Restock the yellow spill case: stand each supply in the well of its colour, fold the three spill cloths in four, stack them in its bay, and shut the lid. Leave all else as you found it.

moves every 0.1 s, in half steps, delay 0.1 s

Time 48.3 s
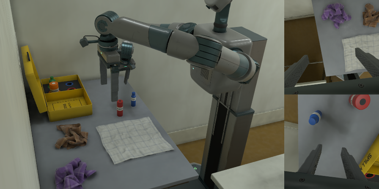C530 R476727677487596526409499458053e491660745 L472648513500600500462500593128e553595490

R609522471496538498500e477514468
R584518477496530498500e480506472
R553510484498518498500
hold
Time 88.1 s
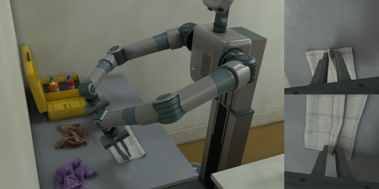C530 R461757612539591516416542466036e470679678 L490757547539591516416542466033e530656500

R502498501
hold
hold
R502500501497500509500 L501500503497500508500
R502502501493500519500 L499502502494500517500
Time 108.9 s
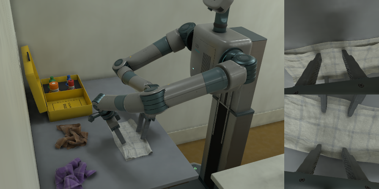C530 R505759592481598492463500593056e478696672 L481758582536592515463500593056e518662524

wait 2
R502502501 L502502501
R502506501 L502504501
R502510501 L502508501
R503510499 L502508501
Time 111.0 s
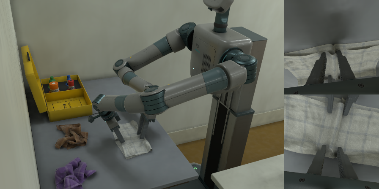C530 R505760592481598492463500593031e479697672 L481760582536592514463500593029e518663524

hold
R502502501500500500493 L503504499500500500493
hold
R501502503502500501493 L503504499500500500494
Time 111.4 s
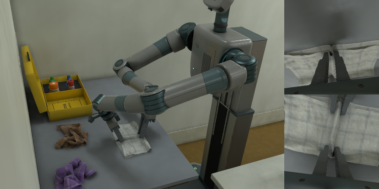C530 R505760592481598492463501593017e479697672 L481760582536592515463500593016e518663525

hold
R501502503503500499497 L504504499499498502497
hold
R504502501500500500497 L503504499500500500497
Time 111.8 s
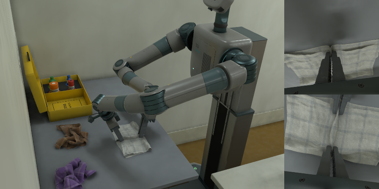C530 R505760592481598492463500593007e479697672 L481760583536592515463500593005e518663525

L503504499500500500500
hold
hold
hold
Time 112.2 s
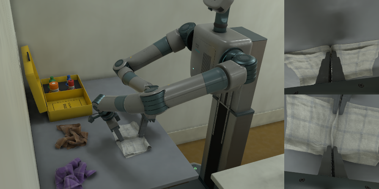C530 R505760592481598492463500593003e479697672 L481760583536592515463500593004e518663524

L503504499500500500504
hold
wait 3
R502482501 L503482499e498484499
R502458501 L503460499
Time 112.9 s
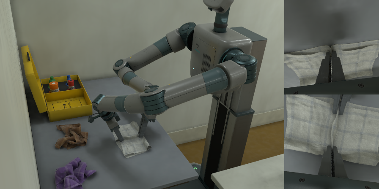C530 R505760592481598492463500593003e479697672 L481760583536592515463500593004e518663524

R502430501 L503430499
R504412499e467436480 L504412499
R504402501e459414473 L504402499
R502398501e453392471 L503398499
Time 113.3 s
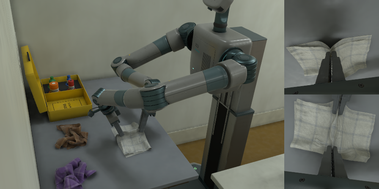C530 R505750592481598492463501593003e476693670 L481749582536592515463500593004e518657522

R502398501e457390472 L500398500
R501400503e462384476 L502398501
R500406506503496499500e464380488 L499404502500496500500
R496414511501490498500 L500414500500490500500
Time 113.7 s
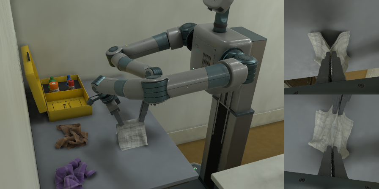C530 R505733592481598492462500593003e469675666 L481733582536592515463499593004e518646519

R493434514501480498500 L501434498500480500500
R492454518501472498500 L504454495500470500500
R491468520500464500500 L505468491500464500500
R488474521500462500500 L506474489500460500500
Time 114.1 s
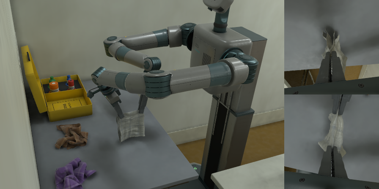C530 R504723595482598490452500588003e465661668 L481722582534592519452500588004e519639516

R488476521500460500500 L506474489500460500500
R486476521500460500500 L508476490500460500500e524478462
R486478521500460500500 L509476493500460500500
R485478520500460500500 L509478493500460500500
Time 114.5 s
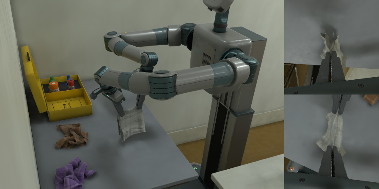C530 R501719598485598486433500575003e464657676 L482718580529592526433500575004e523636509

R483478519500462500500 L509478493500460500500
R483478518502462501500 L511478493500460500500
R483478518500460500500e506492551 L510478495500460500500
R481480517500460500500e506490549 L512478496500460500500
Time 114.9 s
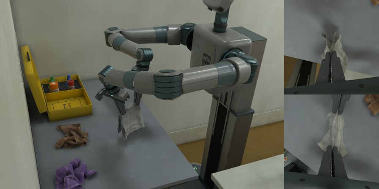C530 R498715601488598483418500558003e464653685 L483715579522592532418500557004e528632502

R481480517500460500500e506490549 L511480498502462501500
R480480516500460500500 L513480498502462501500
R480478514500460500500 L513478498500460500500
R478478514500460500500 L513478500500460500500
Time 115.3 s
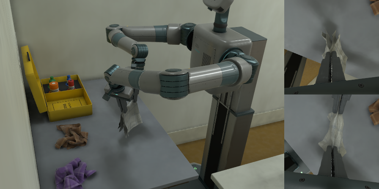C530 R494712604492598481407500538003e465651693 L484712579514592536407499538004e532628497

R478478514500460500500 L513480500500460500500e520468484
R479480512500462500500 L512480502500460500500
R477480511500462500500 L514480503500460500500
R478480509502460501500 L513478505500460500500
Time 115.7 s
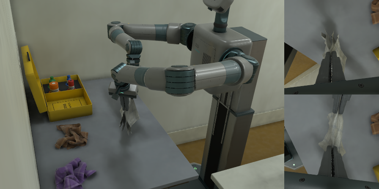C530 R491709606497598479401501516003e466649699 L486709579506592538401500516004e537622493

R478480509502460501500 L515478505500462500500
R478478507500460500500 L515478505500462500500
R478478507500460500500 L514480507500460500500
R479478505500460500500 L514478509500460500500
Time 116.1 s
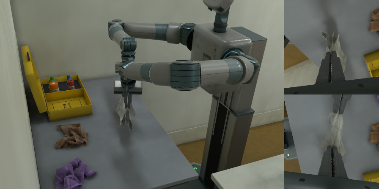C530 R487706607502598480400501493003e467647703 L488705580497592539400499493004e540616491

R477480505500460500500 L514478509500460500500e512452508
R478480503499462502500 L514480509500462500500e511450512
R482482502499468502500 L514482509501468498500e508454513
R489486502500476500500 L510486508500476500500e504468512
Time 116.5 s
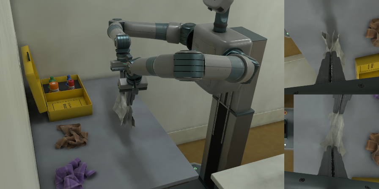C530 R483703608507598480404501471003e468645705 L490702582488592537404499471004e543608492

R493492502502486501500 L507490505500486500500
R497496501502492501500
hold
hold
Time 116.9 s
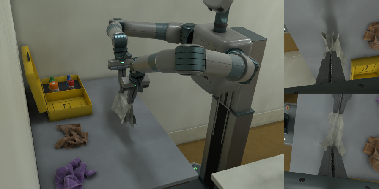C530 R481702608508598481407501463003e468645705 L491701583485592536407500463004e543603494

hold
hold
hold
hold
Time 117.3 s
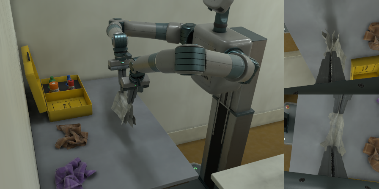C530 R481702608508598481407500463003e468645705 L491701583485592536407500463004e543603494

hold
hold
B503496491
B507488475
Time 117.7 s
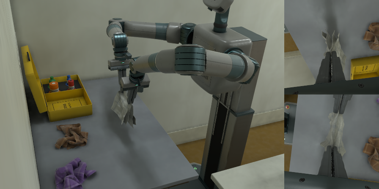C530 R481702608508598481407500463003e468645705 L491701583485592536407500463004e543603494

B512480457
B515473444
B516470438
B515471440
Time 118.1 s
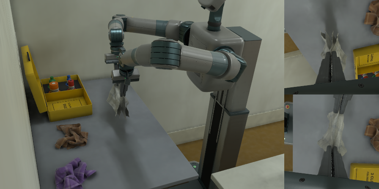C530 R472702631505598481403501475003e471645725 L478701605490592538403500476004e523604507

B513476449
B509484465
B504493484
hold
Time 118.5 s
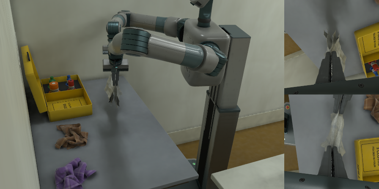C530 R466702657503598479401500488003e478645752 L469701630495592538401500488004e498603529

hold
hold
hold
hold
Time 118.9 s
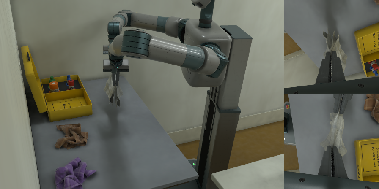C530 R467702655503598480401500488003e478645752 L469701628495592539401500488004e497603529

hold
hold
hold
hold
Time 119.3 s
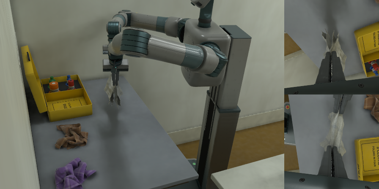C530 R466702656503598480401500488003e478645753 L469701629495592539401500488004e497603529

hold
L502498500
hold
hold
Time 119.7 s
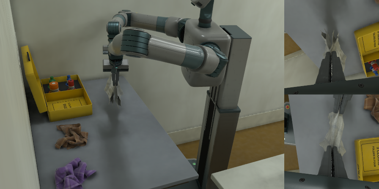C530 R466702656503598480401500488003e478645752 L469701629495592539401500488004e497603529

hold
hold
R482498505500498504500 L484498505500498504500
R457500513499494508500 L465500513497494508500
R430500521497490512500 L440500522497490512500
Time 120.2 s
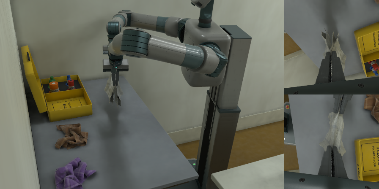C530 R466702656503598480401500488003e478645752 L468701629495592539401499488004e497603530

R414502526497488514500 L428500527495488514500
R404502529497488516500 L418498530497486516500
R402500529497488518500 L416500530497486516500e478492561
R402500529497486518500 L414500530497486518500e477494563
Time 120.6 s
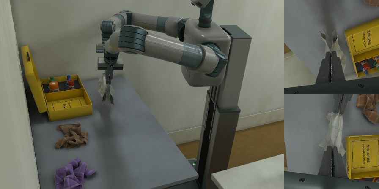C530 R453702660498598478402494482003e480646755 L457701633487592536402493482004e494602537

R400498527497486518500 L414498530497486518500e479494565
R400498527497486518500 L414498530495486518500
R400498527497486520500 L414500530495486518500
R400500527497486520500 L414500530497486518500
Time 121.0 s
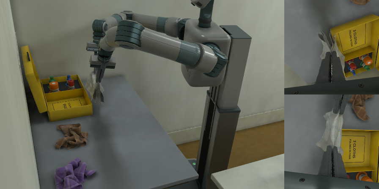C530 R436703664491597476405485474003e481647756 L443702638476591533405484475004e490601547

R400500525495486520500e498508496 L414502528497486520500
R400500521495486520500e496506494 L414502524497486520500
R399500515497486520500 L412502518494484522500
R399504509497488520500 L411506512495486520500
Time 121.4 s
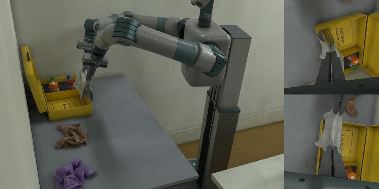C530 R419703669484594472409474467003e481648756 L428702643464589528409474468004e487602557

R400504503497492520500 L409506505495490520500
R402508499495496518500 L408510497495494518500e481536541
R402508491495498518500 L407510489495498518500e481540535
R405508485495500518500 L407510483495500518500e482544529
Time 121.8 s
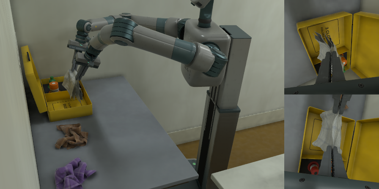C530 R402704670476592468414465462003e478650752 L413704645454586523414464464004e484606566

R405510479495500518500 L407512477495500518500e481558515
R408512475495502518500 L408514473493500518500e479572509
R408514473493502518500 L408516469493500518500
R410518471493502520500 L410522469493500518500
